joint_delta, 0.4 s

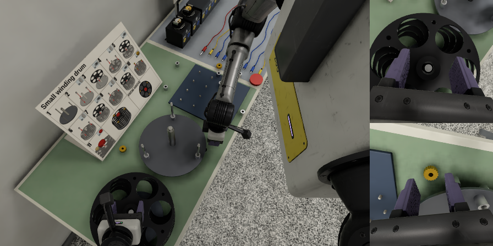R joints 0 39 -72 114 11 -77 82, 145 -150 55, 0 1 -100, 14 99 1, 42. L joints 18 39 -48 100 77 -54 121, 407 126 175, 4 -71 -71, -100 -4 -1, 64. Torso joints 563. Base. Camera 243 225 880, 1 -46 -89, -100 -1 -1

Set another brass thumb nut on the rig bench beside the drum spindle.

R497474499422494546488500 B500500500
